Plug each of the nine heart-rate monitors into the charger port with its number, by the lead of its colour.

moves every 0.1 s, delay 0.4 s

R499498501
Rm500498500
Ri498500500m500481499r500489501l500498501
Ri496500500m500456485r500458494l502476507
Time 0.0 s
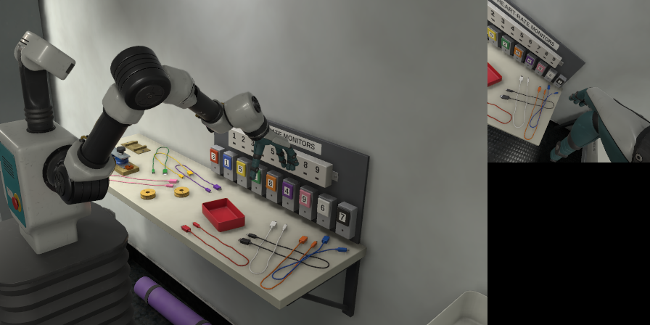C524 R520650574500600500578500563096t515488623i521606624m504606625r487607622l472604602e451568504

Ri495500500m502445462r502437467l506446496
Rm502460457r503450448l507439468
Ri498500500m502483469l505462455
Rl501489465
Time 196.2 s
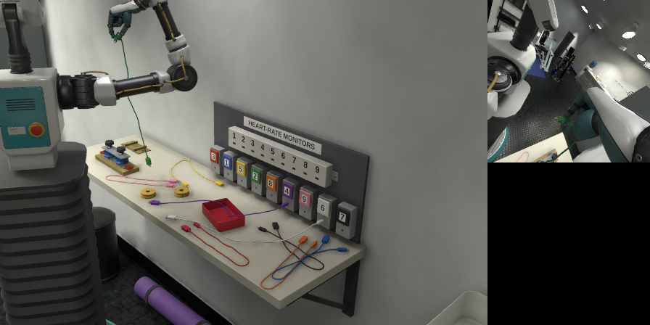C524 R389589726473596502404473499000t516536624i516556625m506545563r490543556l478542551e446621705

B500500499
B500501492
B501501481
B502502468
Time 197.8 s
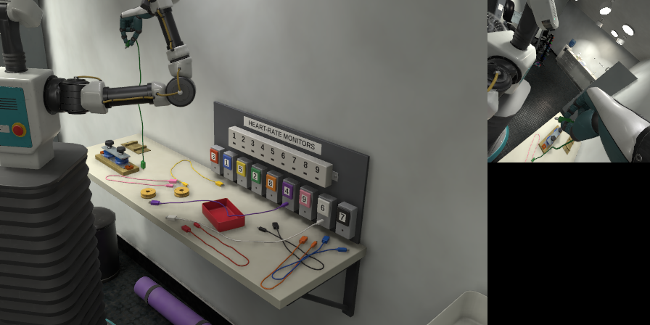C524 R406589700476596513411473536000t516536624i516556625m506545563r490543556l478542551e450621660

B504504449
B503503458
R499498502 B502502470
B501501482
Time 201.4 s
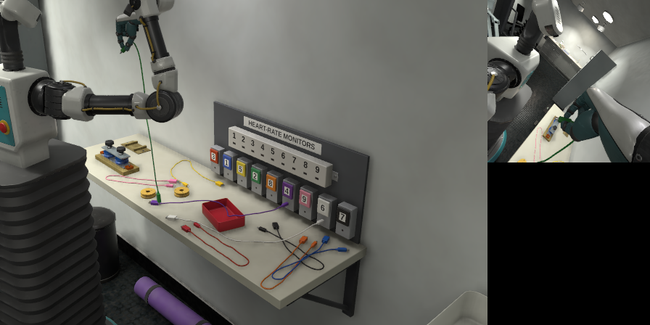C524 R405589681478595520421470554000t516536624i516556625m506545563r490543556l478542551e442623633

R476498535502485508500
R474501541501484509500
R476503541500485510500
R478505535499486510500
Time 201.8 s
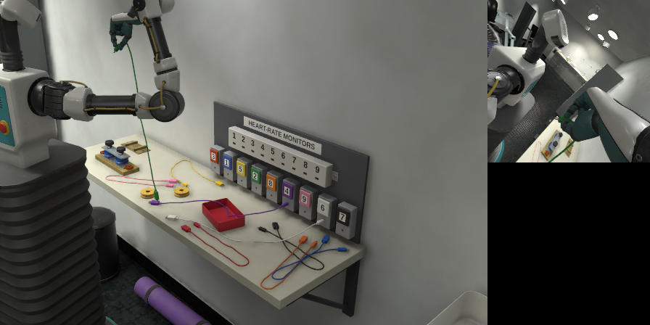C524 R399589684468593519416463539000t516536624i516556625m506545563r490543556l478542551e443625641

R481507528499487510500
R484508521499488509500
R486509517498489509500
R487510514497490509500
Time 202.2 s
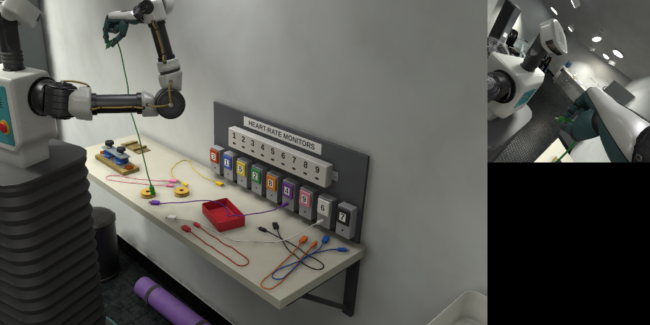C524 R389589699454588511414452520000t516536624i516556625m506545563r490543556l478542551e440632666

R488511514497491508500
R489511513497492507500
R490511512496493506500
R492511510496495504500
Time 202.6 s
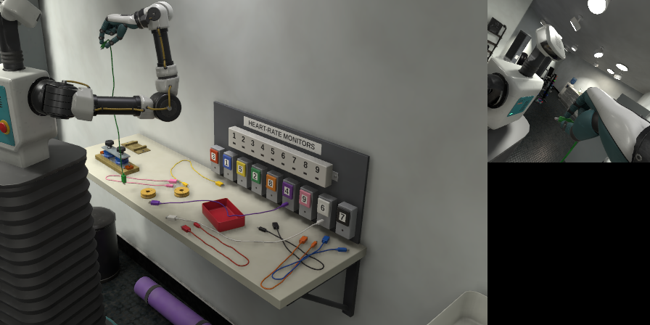C524 R382593708441581500419442506000t516536624i516556625m506545563r490543556l478542551e433641681

R494511508497496503500
R495511505497496503500
R497511503497496502500
R498509502
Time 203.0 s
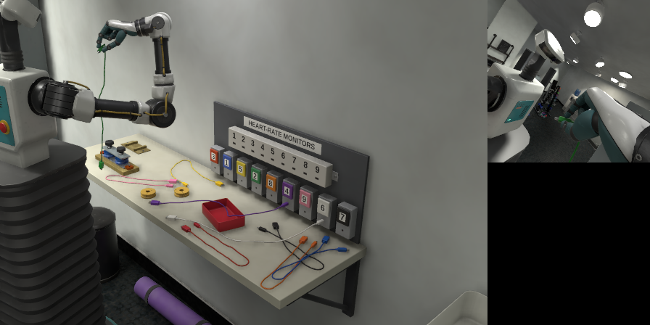C524 R378597713434574489425433500000t516536624i516556625m506545563r490543556l478542551e427649689

R498506501498499500500
R498503500
R498501500499499500500
R498500500
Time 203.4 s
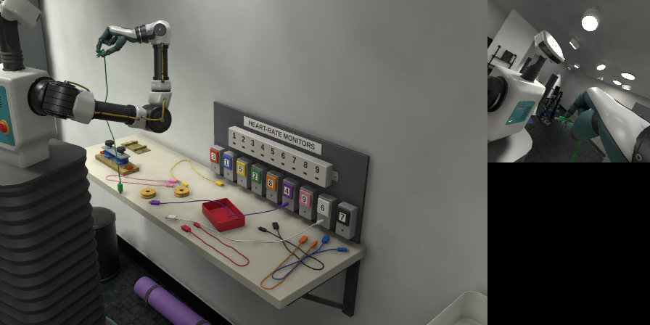C524 R377602716431571482428430499000t516536624i516556625m506545563r490543556l478542551e423655691

hold
hold
hold
hold
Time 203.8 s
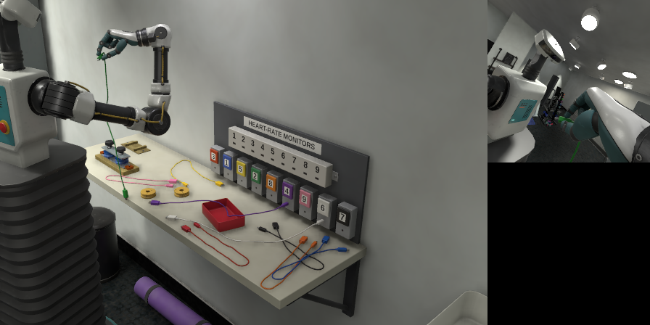C524 R377604716431570480429430500000t516536624i516556625m506545563r490543556l478542551e422657691

hold
R498499498
R497499498
hold
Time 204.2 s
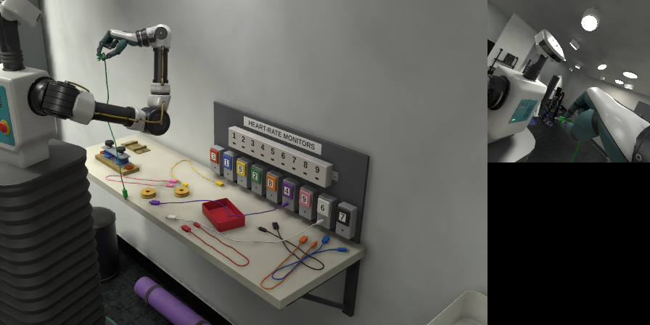C524 R377605716432570479429430500000t516536624i516556625m506545563r490543556l478542551e422657691

hold
R498498499
hold
R498498502500500501500
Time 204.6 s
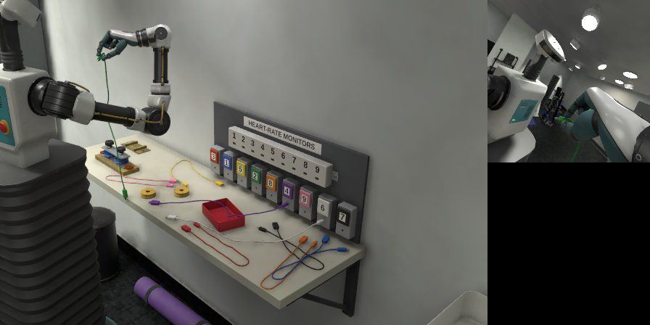C524 R377605716432570479429430500000t516536624i516556625m506545563r490543556l478542551e422657691

R496498509499499503500
R495498516498499505500
R494497519497499506500t504531485i506471485
R494497519497499507500
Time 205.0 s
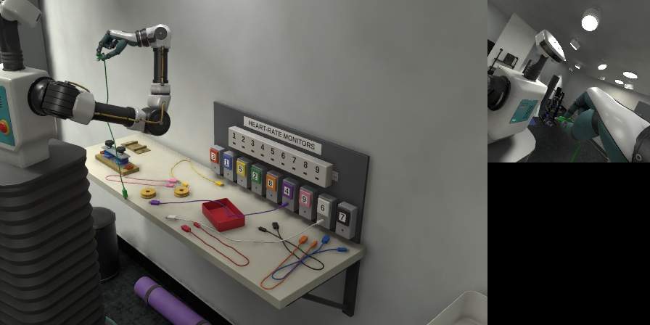C524 R377605715432570479429430500000t516536624i516556625m506545563r490543556l478542551e422657691

R494497518498498507500
R494497518498499506500
R494496518497499506500
R494496518497499506500
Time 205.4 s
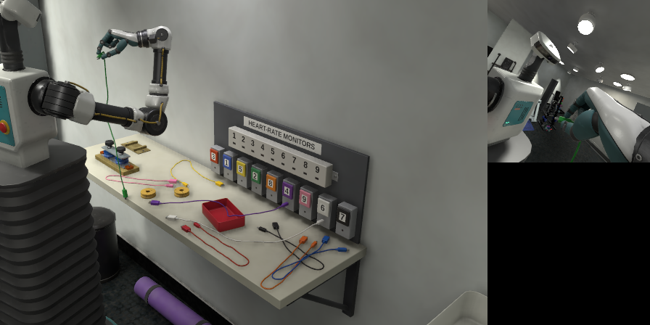C524 R376604721428565477433426501000t516536624i516556625m506545563r490543556l478542551e418658695

R494496517497499505500
R495496513498500504500
hold
hold
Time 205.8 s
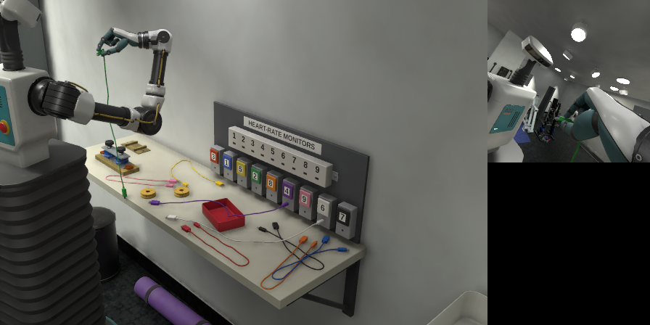C524 R374603727423558473439421502000t516537624i516557625m506545563r490543556l478542551e412660700

R498499499
hold
hold
hold
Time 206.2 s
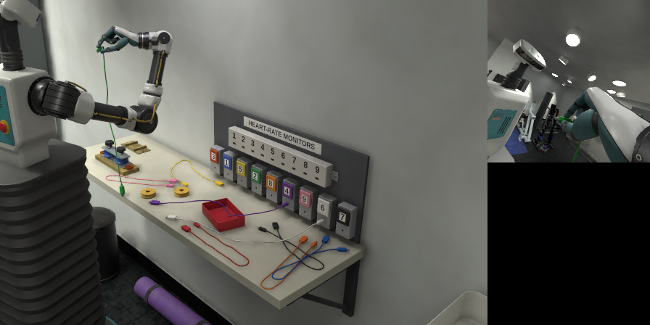C524 R373602734420551470445417504000t516537624i516557625m506545563r490543556l478542551e409660703

hold
R500499492
R502499484
R504497475
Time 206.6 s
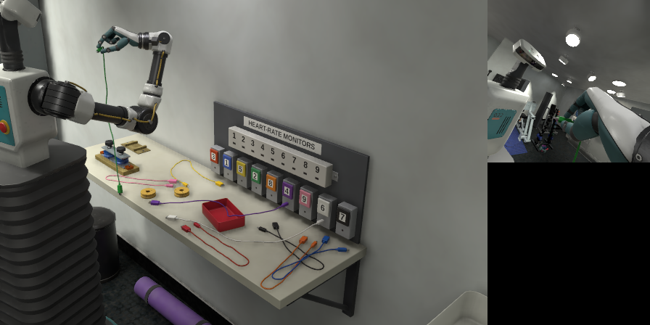C524 R373602733419552471445417504000t516537624i516557625m506545563r490543556l478542551e409660703

R504494470
R504493468
R504494468
R504495470499499500500
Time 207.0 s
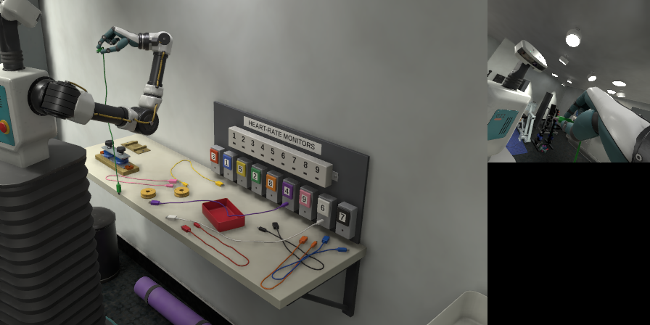C524 R373602731419552471445417504000t516537624i516557625m506545563r490543556l478542551e410661701

R504495472
R503496477
R502495482
R500487490
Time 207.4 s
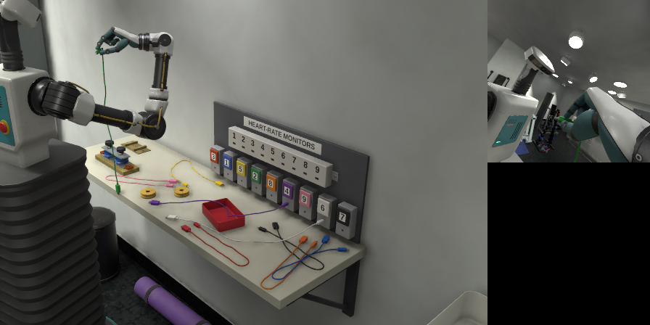C524 R376600719419552471445417504000t516537624i516557625m506545563r490543556l478542551e418662692

R499478497
R498478500
R497486501
R498496500
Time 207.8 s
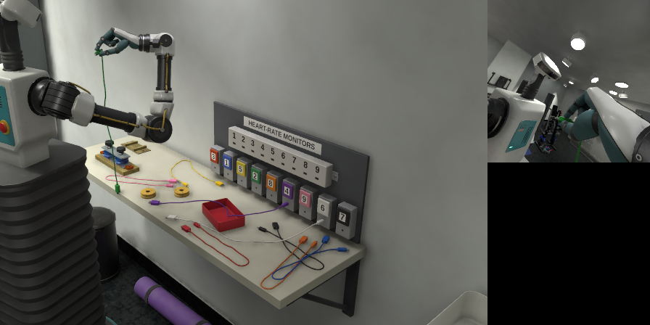C524 R378599709420551470445417505000t516537624i516557625m506545563r490543556l478542551e425661683

R498502499
R499512498
R498520499
R498524500t503531485
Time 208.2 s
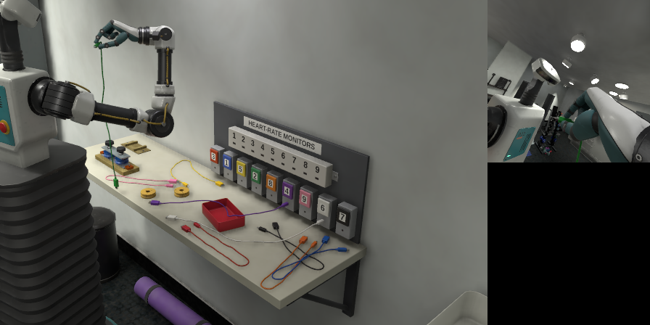C524 R378592708420551470445417505000t516537624i516557625m506545563r490543556l478542551e426656685

R498521500
R498513500
hold
hold
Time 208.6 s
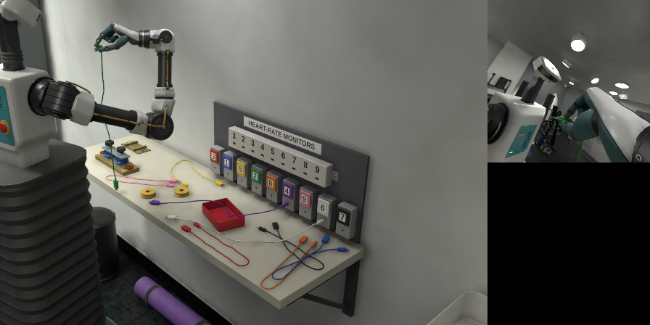C524 R378597708420551470445417505000t516537624i516557625m506545563r490543556l478542551e426659683

hold
hold
R499486502
R500474506
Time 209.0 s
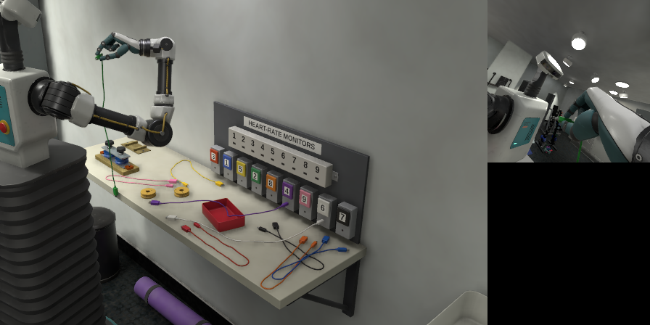C524 R378603708420551470445417505000t515537624i516557625m506545563r490543556l478542551e425664680

R500467510
R500469513
R501480514
R502491514
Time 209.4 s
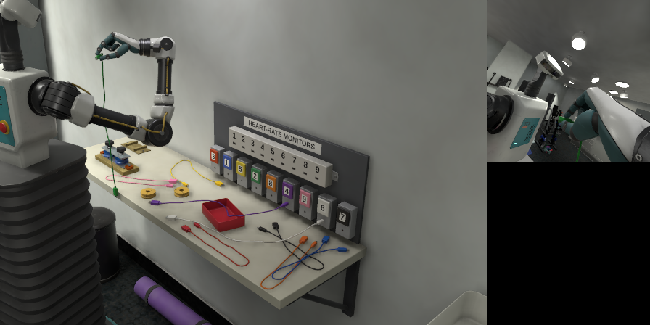C524 R378602708420551470445417505000t515537624i516557625m506545563r490543556l478542551e425663681

R503498514
R502499513
R502498514
R502498514
